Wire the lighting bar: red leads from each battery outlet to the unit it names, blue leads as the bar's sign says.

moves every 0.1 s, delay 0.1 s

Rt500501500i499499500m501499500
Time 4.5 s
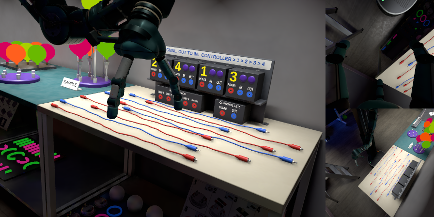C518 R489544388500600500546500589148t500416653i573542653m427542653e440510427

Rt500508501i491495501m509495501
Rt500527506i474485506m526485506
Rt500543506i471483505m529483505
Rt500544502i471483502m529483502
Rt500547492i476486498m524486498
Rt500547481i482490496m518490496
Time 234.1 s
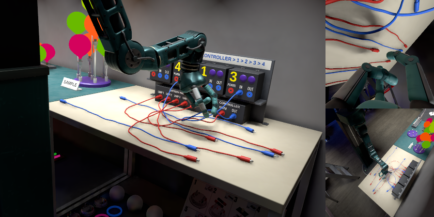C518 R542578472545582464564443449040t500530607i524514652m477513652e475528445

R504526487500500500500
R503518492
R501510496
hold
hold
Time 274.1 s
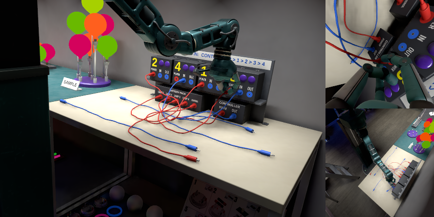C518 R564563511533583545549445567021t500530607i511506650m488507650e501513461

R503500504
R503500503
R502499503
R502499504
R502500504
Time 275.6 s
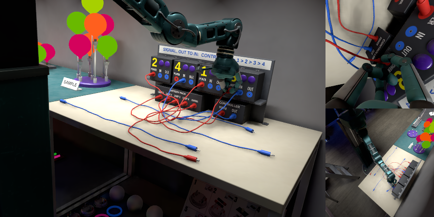C518 R567563514531585543550447568021t500530607i511506650m488507650e504507464

R507499510
R505498508
hold
hold
hold
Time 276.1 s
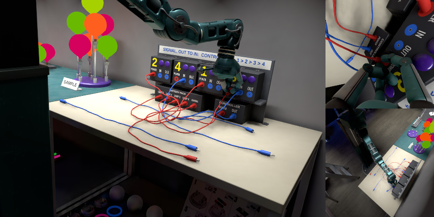C518 R568563516531585543550447568021t500530607i511506650m488507650e505505465

hold
R502498503
R500498500
hold
hold
hold
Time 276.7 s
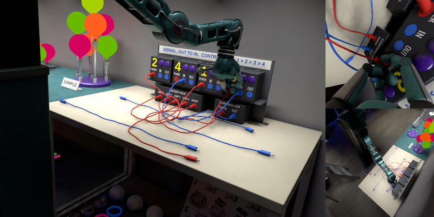C518 R568563516532584543550446568021t500530607i511506650m489507650e504507464

Ri494497495m505497495
Ri513507499m487507499
Ri512507498m488507498
Ri513507498m487507498
Ri503502502m498501502
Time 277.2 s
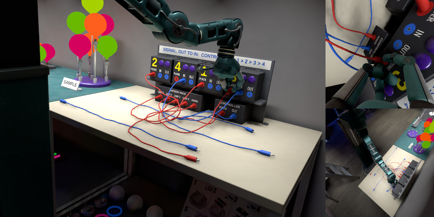C518 R568563516532584544550446568035t500530607i520512648m479512648e504507464

Ri497498504m503498504
Ri494497504m506497504
Ri495497502m505497502
hold
hold
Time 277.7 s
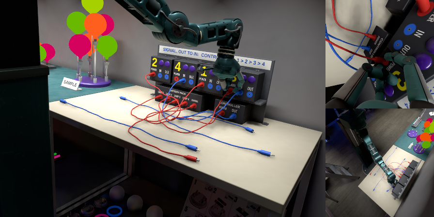C518 R568563516532584544550446568031t500530607i518510652m482510652e504507464

hold
R496497495502500497500
R493495491504500493500
R492495489505500492500
R492494489505499493500
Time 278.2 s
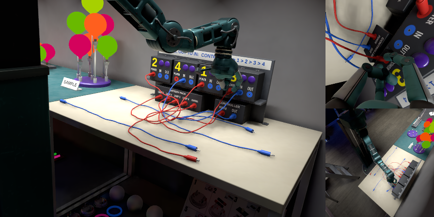C518 R566561513538579547545439565030t500530607i517510652m483510652e499517460

R494495491504499494500
R496497494503500496500
R498499497502500498500
hold
R500500500
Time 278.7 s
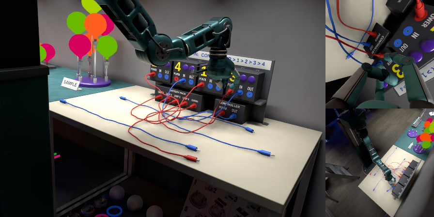C518 R564559510543574552541433562030t500530607i517510652m483510652e494523456

hold
hold
hold
R500505499497500505500
R499511499495501509500
R500511501495501508500
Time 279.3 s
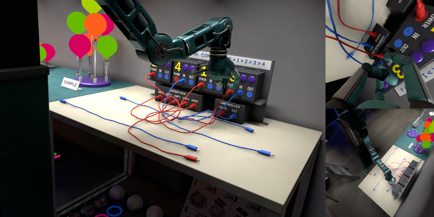C518 R564561510539577549544437564030t500530607i517510652m483510652e496520457

R501510502497500506500
hold
R500501500499500501500
hold
hold
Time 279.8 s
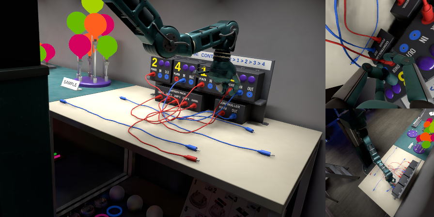C518 R564564510534582546548443566030t500530607i517510652m483510652e499517459

Ri491495501m509495501
Ri477487487m523487487
Ri477487485m523487485
R500500500i484491487m519489485
Ri478487482m522487482
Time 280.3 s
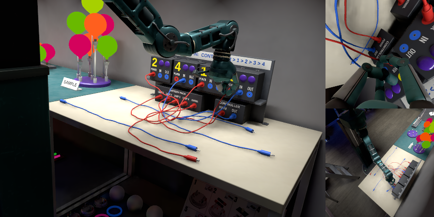C518 R564564510534582546548443566016t500530607i508505649m492505650e499517459

Ri478487482m522487482
hold
hold
hold
R501499501
R503499503
